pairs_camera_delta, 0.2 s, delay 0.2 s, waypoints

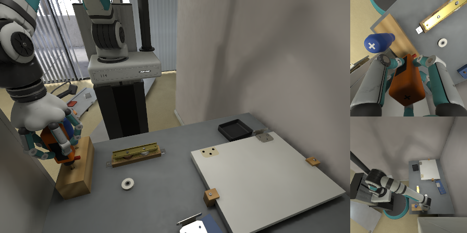R -304 76 433, -1 80 59, 31 57 -76, 42, tips 0 -29 147, 26 -8 146, 17 24 146, -16 24 146, -27 -8 146. Camera 493, 1 -80 -59

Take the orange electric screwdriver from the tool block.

position x=+0 y=+1 z=+0 rotation rx=-0.4 ry=+0.5 rz=+0.2 grip=-18 thumb thumb_x=+0 thumb_y=+33 thumb_z=-22 index index_x=-39 index_y=+12 index_z=-30 middle middle_x=-24 middle_y=-35 middle_z=-31 ring ring_x=+23 ring_y=-36 ring_z=-31 little little_x=+40 little_y=+12 little_z=-31
